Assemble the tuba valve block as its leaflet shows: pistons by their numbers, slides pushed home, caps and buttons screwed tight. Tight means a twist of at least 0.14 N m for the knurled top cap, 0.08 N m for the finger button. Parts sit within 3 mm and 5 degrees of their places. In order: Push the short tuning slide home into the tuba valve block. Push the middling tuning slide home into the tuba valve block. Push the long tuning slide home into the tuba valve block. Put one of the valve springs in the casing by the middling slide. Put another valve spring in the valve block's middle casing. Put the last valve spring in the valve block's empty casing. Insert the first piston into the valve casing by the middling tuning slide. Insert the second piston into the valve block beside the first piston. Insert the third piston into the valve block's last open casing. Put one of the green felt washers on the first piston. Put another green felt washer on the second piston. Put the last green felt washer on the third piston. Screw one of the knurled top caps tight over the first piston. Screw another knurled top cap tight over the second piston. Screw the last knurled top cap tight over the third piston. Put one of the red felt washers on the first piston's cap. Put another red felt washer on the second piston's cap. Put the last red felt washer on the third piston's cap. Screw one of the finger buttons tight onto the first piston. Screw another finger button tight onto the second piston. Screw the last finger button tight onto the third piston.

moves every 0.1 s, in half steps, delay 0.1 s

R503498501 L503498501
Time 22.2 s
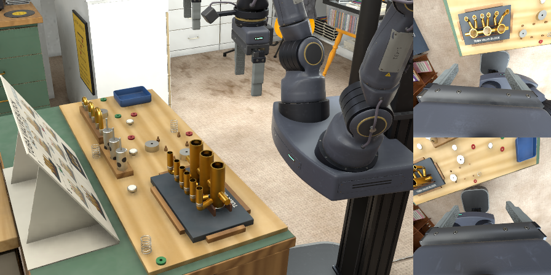C529 R490597588500600500477500597110e548552638 L522604496500600500477500597110e600551494

B503500506
B512501520
B523503539
B532505553
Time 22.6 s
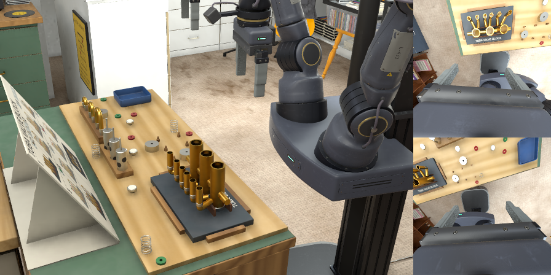C529 R487597583500600500474500596110e545552636 L523603492500600500474500596110e600551494

B535506558
B533505555
B525504543
B515502526
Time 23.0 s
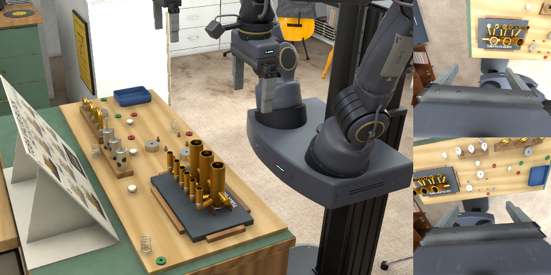C529 R473597558501600500459500591110e524552621 L523604474500600500459500591110e600551489

hold
hold
hold
hold
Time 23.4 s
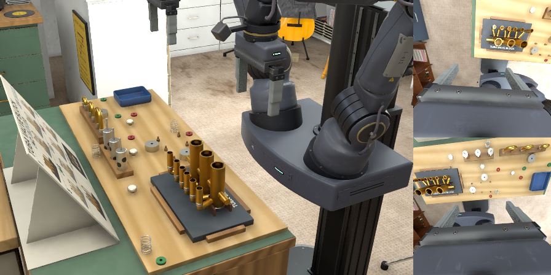C529 R473597555500600500456500590110e518552617 L525603472500600500456500590110e601551488

hold
hold
hold
R490510511 L515504495
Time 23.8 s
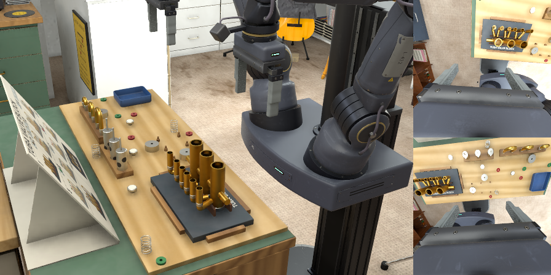C529 R472597554500600500456500590110e518552616 L524604472500600500456500590110e601551488

R475522522 L534510487
R455538537 L555518475
R443550549500500500460 L573524467
R433560556500500500460 L586530462
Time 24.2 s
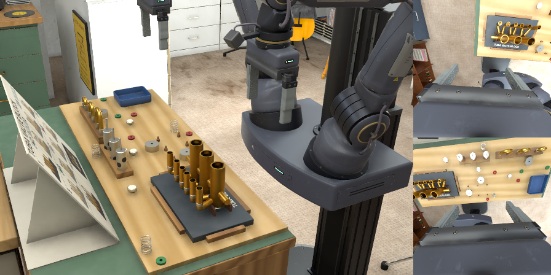C529 R465603560500600500456500590110e517552617 L532607468500600500456500590110e606551489

R433560556501500502460 L588530463
R430560555 L588530461
R430558555499500503460 L586530462
R431558557498500501465 L578528465
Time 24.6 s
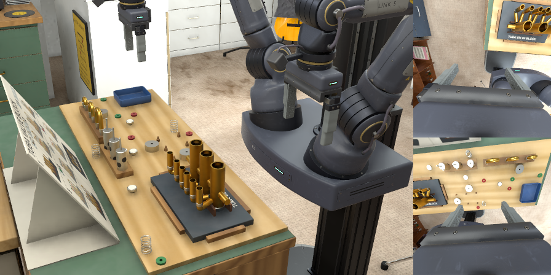C529 R451616571500600500456500590082e513554619 L550613459500600500456500590110e619553495

R432560559 L570524471
R433558556 L550516480
R431562557501500502500 L535512484
R432560554 L516504493
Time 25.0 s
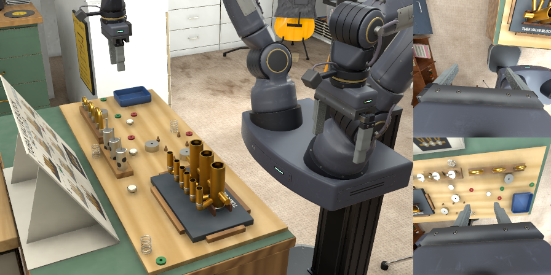C529 R436629583501600500456501590054e506558618 L563618454500600500456500590110e625554501

R430558555
R431558557
R433560556
R433560556
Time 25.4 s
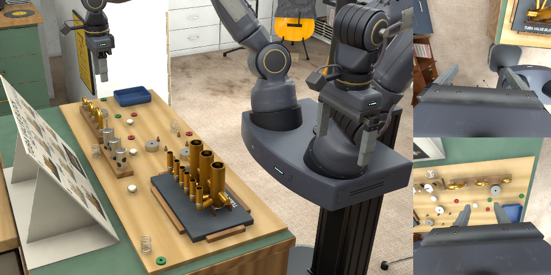C529 R421642595500600500456500590054e495565618 L564618453500600500456500590110e626554501

R432560554
R440560547
R454560538
R470548526
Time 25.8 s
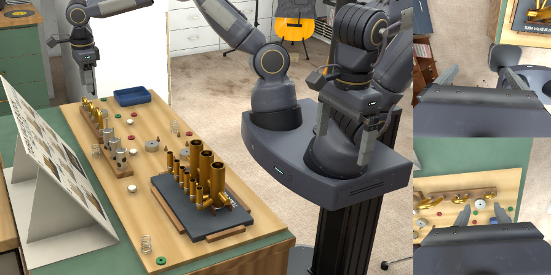C529 R407655605500600500456500590054e483577619 L564618453500600500456500590110e626554501

R484532514
R494516505
hold
hold
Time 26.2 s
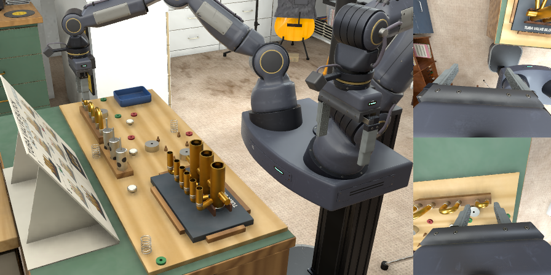C529 R404662608500600500456500590054e479583619 L564618453500600500456500590110e626554501

hold
hold
hold
R504496500 L504498500
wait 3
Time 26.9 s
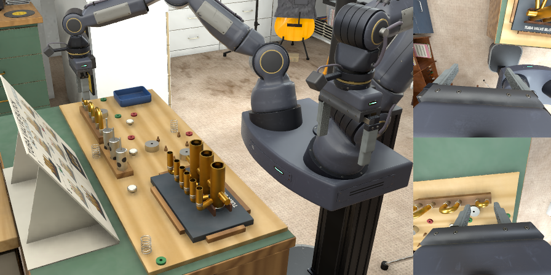C529 R404661608500600500456500590054e479582619 L564618453500600500456500590110e626554501

R502514499
R502528499
R503530501
R503522501
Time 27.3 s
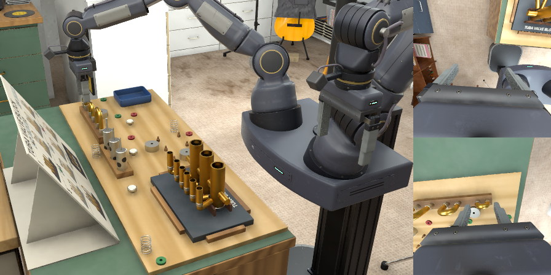C529 R404664608500600500456500590054e479583619 L564618453500600500456500590110e626554501

hold
hold
R503498501
R503498501500500500460
R502498499500500500460
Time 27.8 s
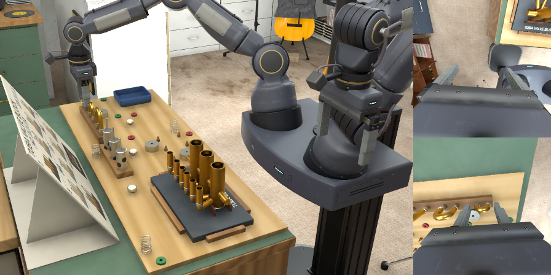C529 R404667608500600500456500590054e478584619 L564618453500600500456500590110e626554501

R500498500500500500460
R502498499500500500460
R503498501500500500462
hold
